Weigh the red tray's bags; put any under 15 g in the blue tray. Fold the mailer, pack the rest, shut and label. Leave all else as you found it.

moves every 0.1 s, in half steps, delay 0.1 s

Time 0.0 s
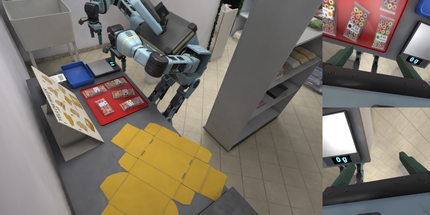C546 R402686587501600500436500577110e430633659 L453683507500600500436500577110e509639455

hold
R500496500 L500496500
R500484500e504482501 L500484500e494508500
R500470500e506464500 L501468502e490506501
R500456500e508452500 L501456502498500501500e491494505
R500450500498500501500e508450500 L500450500e493486506
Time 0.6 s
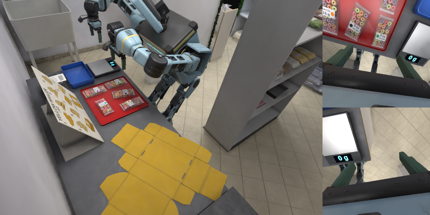C546 R402680587501600500436500577110e431627659 L453676507500600499436500577110e508639456

R500450500e508448500 L502450499e497478505
R500456500e506448500 L502456499e501472504
R500456500501500502500e506448498 L500456500e502470506
R500454500e506448498 L498456501e502470508
R502456501e506448498 L501458502501500502500e502468508
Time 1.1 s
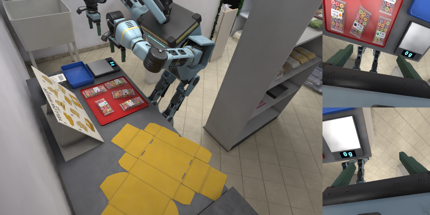C546 R402667587499600499436500577110e433613659 L453663507499600499436500577110e507632458

R502458501e506446498 L500458500e506468507
R500456500e508442498 L502454499e505466509
R500456500e507442496 L500458500e505466511
R500458500e507442496 L500460500e506470513
R500464500e507442494 L500466500e506474515
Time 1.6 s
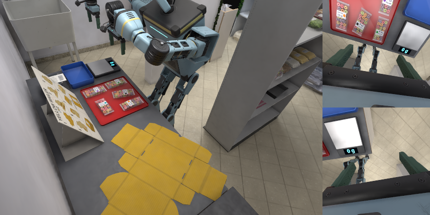C546 R402655588499600499436500577110e435597658 L453652507499600499436500577110e509623460

R499476498499500498500e504444491 L498476499499500498500e508480514
R498492499501500498500e499464490 L498494499e504498514
R498504499 L498506499501500498500e500512506
Le498514501
hold
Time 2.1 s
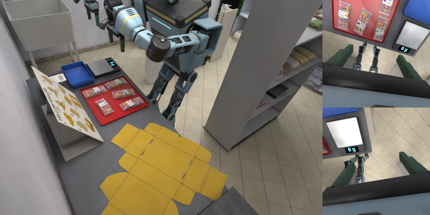C546 R402654587501600500436500577110e435589656 L453650507501600500436500577110e510622463

hold
R501496502500500500500
R500498500 B500501500
B500505500
B500512500
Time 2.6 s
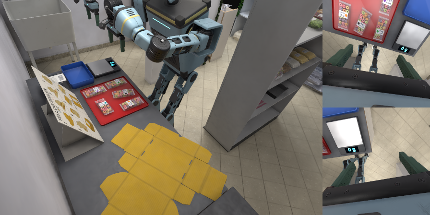C546 R402653587501600500436500577110e435590656 L453649506500600500436501577110e510622462

B501518500
B501523500
B501528499
B501531499
B501534499
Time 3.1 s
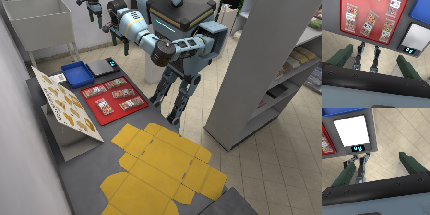C546 R410653577501600500437500577110e443590646 L461649496500600500436501577110e518622452

B501535500
B502536500
B502535500
B501533499
B501530499
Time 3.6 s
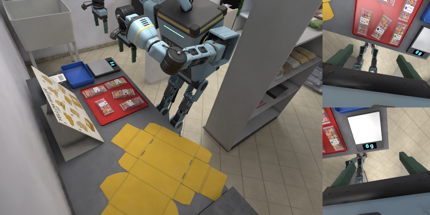C546 R422653562501600500437500577110e455589631 L473649481500600500436500577110e529622437

B501527499
B501522500
B501517500
B500512500
hold
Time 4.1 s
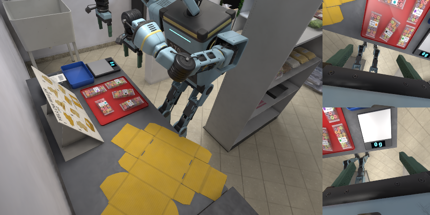C546 R429653553501600500437500578110e462589622 L479649472500600500436500577110e535622428

hold
hold
hold
hold
hold
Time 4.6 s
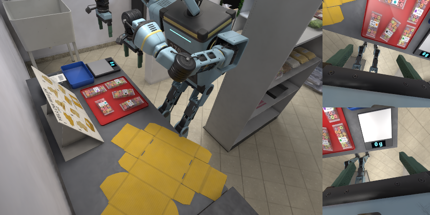C546 R428653553501600500437500578110e462590622 L479649473500600500436500577110e536622428

hold
hold
L524500481499500502500e526486472
L553500459497500503500e557468443
L582498434497500505500e591448423
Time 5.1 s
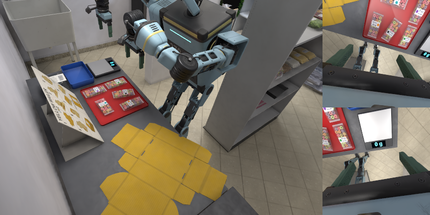C546 R428653554501600500437500578110e462590622 L482649470499600499436500577110e537621426

L597498424497500505500e615440421
L603498422497500505500e625464425
L606500419495500505500e625494433
L606502417495500505500e625512443
L606498417495500505500
